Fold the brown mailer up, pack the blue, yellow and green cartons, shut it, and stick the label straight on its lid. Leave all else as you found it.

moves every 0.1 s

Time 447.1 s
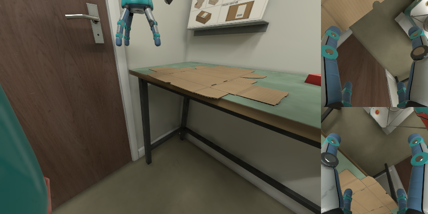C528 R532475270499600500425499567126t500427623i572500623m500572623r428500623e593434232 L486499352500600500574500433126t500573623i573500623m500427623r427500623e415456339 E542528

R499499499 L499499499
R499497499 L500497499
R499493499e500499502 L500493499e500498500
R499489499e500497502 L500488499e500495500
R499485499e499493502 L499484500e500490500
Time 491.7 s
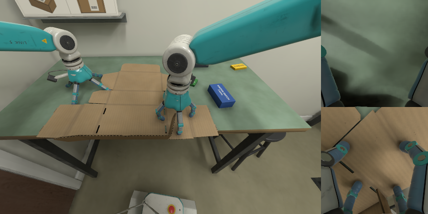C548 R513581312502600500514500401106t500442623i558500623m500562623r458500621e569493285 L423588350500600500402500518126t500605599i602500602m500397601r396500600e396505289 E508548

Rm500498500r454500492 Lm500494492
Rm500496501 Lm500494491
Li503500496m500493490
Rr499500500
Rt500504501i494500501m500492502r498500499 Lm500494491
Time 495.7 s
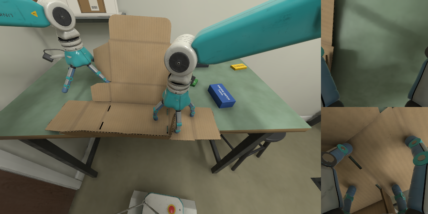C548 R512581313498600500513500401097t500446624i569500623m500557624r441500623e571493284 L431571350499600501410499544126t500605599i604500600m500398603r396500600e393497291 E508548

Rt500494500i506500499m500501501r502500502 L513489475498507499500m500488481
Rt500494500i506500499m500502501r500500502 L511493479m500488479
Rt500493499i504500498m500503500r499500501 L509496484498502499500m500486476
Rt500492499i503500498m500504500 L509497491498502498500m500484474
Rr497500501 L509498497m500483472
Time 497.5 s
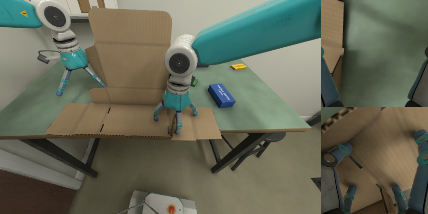C548 R512581312498600500515501401098t500446625i579500619m500557624r442500623e571493285 L431571345500600501413499549126t500605599i604500600m500397601r396500600e389497289 E508548

L505506500m500484467
L505506500m500485468
L504506500m500485468
L504505499m500485468
Rm500505500 L504504499m500485469
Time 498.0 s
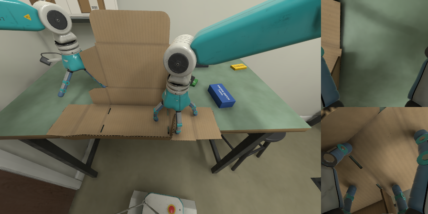C548 R512581312499600500515501401098t500446624i579500619m500557624r441500623e570493285 L430573346501600500413501549126t500605599i604500600m500395600r396500600e390498289 E508548

Ri498500501m500504500r498500500 Lm500485469
Rt500493499m500503500 Lm500485469
Ri497500502m500502501r500500501 L505502498500500501500m500485469
Lm500485469
Ri499500501r499500501 Lm500485469
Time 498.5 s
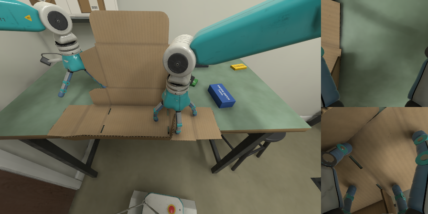C548 R512581312499600500515500401098t500446624i577500621m500558624r441500624e570493285 L430573346500600500413500549126t500605599i604500600m500395600r396500600e390498289 E508548

Rm500503500r498500500 Lm500485469
Rt500492499i501500499 Lm500485469
R503513498i499500500m500504500r497500500 L504501498m500485469
R503512498t500490500i494500502m500506500r495500500 L504501499m500485469
R503511499500503498500t500489500i489500503m500507500r494500500 L503500500m500485469
R503510499500504498500t500489499m500508499 L502500500m500485469
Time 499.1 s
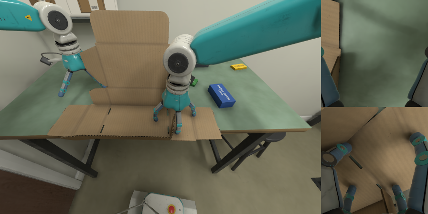C548 R512581312499600500515500401099t500445624i574500621m500558624r441500624e570493285 L430573346500600500413500549126t500605599i604500600m500395600r396500600e390498289 E508548

R504510499499506498500t500488498i493500501m500508499r493500499 Lm500486469
R504510500499507497500t500487497m500507499r492500499 Lm500486469
R505509501499508497500t500487498m500503500r490500499 Lm500486470
R506509502499509497500t500487497m500499500r490500499 L502500499m500486470
R505510502499507497500t500486497m500498500r491500498 Lm500486470
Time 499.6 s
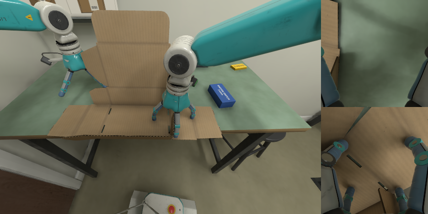C548 R512581312498600501504501400115t500439624i567500623m500567623r434500623e571494284 L430573346500600501413500549126t500605599i604500600m500395599r396500600e390498289 E508548

R505510502499505497500t500487496 Lm500486470
R506510502i498500501m500497501 Lm500486470
Rt500487496r499500500 Lm500486470
R506510503i497500501r501500500 Lm500486470
Rt500486497m500496502 Lm500486470
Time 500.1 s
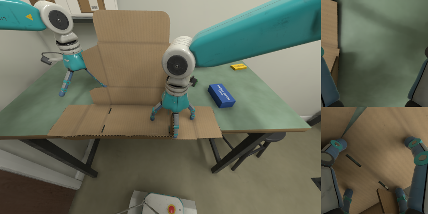C548 R511581312499600501503501400116t500437623i566500623m500567622r430500622e570494284 L430572346500600501412500548126t500605599i604500600m500395599r396500600e390498289 E508548

Rr502500501 Lm500486470
Rt500486496r503500501 Lm500486470
Rt500484495 Lm500486471
R508510503499505498500r503500501 Lm500486471
R509509502499506498500t500482495i500500501m500498502r502500502 Lm500486471
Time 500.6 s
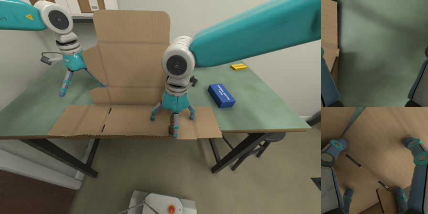C548 R512581311500600501502501400116t500436623i565500623m500566623r430500622e570494284 L431572347500600501412500548126t500605599i604500600m500395599r396500600e391498289 E508548

R511508502499507499500t500481495i501500501m500499502 Lm500486471
R511507502500507499500t500481493i504500500m500502501r502500502 Lm500486471
Rt500481492i505500499m500505500r501500501 L500501496m500486471
Rt500482492i507500499m500508499r499500501 L500500495m500486471
Ri508500499m500509499r499500502 L502500494m500486471
